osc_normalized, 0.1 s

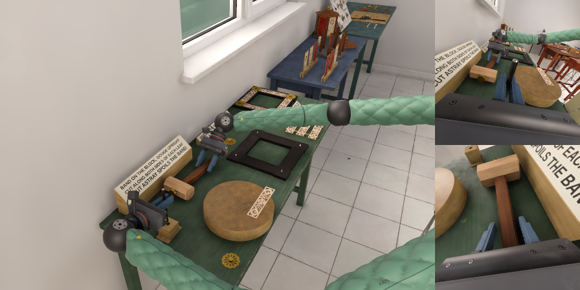R 988 79 805, 4 77 -64, 100 -6 0, 48. L 915 405 929, -2 -99 -16, -100 2 0, 8. Base. Camera 376 1005 1688, 42 -71 -57, -86 -50 -1

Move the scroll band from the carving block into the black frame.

[-0.009, -0.012, 0.065, -0.006, 0.000, -0.001, 0.13, 0.001, 0.003, -0.006, 0.000, 0.000, 0.000, 1.00, 0.000, 0.000, 0.000]
